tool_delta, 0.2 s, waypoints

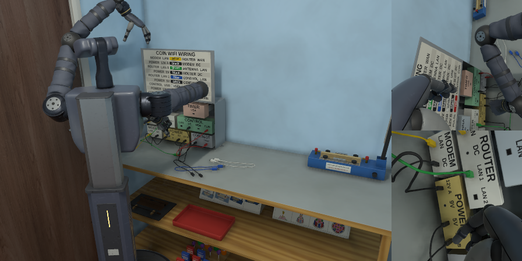R -191 711 1875, 50 86 10, -10 -5 99, 15, tips 15 25 124, 15 68 126, 7 43 74, -10 40 66, -22 39 60. L -313 149 1768, -17 97 15, -98 -15 -15, 96, tips 15 12 123, 21 -106 124, 4 -106 125, -13 -107 122, -28 -104 102. Base. Camera 1599, -1 35 94, 100 3 0

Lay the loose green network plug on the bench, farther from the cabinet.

R495475519512504516499t500500500i501500500m500500500l500500500 L500500500t500500500i500500500m500500500 B500500500
